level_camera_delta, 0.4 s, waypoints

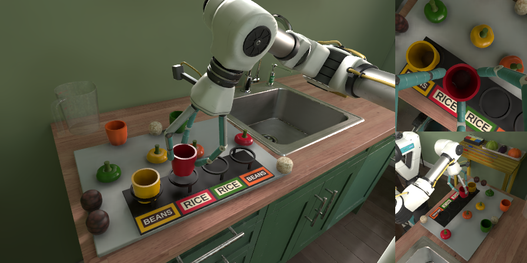R -9 332 433, -29 95 14, 80 16 58, 58, tips 0 -34 199, 31 18 199, -30 18 200. Camera 444, 3 53 85, 100 -6 0

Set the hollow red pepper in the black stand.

R502503499499500499485t500506499i491495498m509495498
